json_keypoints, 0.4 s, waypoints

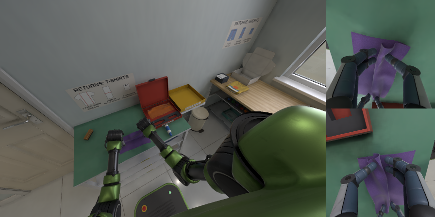R 567 -94 807, 0 0 -100, -100 5 0, 18, tips 0 -18 145, 12 17 146, -12 17 146. L 565 95 807, 0 0 -100, 100 9 0, 18, tips 0 18 146, 12 -17 147, -12 -17 147. Base. Camera 104 -34 1615, 60 -29 -75, -43 -90 0
{"right": {"points": [567.5, -93.9, 927.2, 586.2, -95.0, 807.2, 548.6, -93.0, 807.2], "thumb": [0.0, -17.8, 145.5], "index": [11.5, 16.9, 146.4], "middle": [-11.5, 17.0, 146.4]}, "left": {"points": [564.7, 95.1, 926.9, 583.5, 97.0, 806.9, 545.5, 93.7, 806.9], "thumb": [0.0, 18.5, 145.9], "index": [11.5, -17.0, 147.0], "middle": [-11.5, -16.6, 146.9]}, "base": [0.0, 0.0, 0.000]}

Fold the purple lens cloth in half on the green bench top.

{"right": {"points": [567.5, -93.5, 928.4, 591.1, -94.9, 808.4, 543.6, -92.4, 808.4], "thumb": [0.0, -23.9, 145.5], "index": [11.5, 23.5, 146.4], "middle": [-11.5, 23.3, 146.4]}, "left": {"points": [565.3, 95.3, 928.2, 588.9, 97.4, 808.2, 541.9, 93.2, 808.1], "thumb": [0.0, 23.7, 145.9], "index": [11.5, -23.1, 147.0], "middle": [-11.5, -22.7, 146.9]}, "base": [0.1, -0.2, 0.000]}
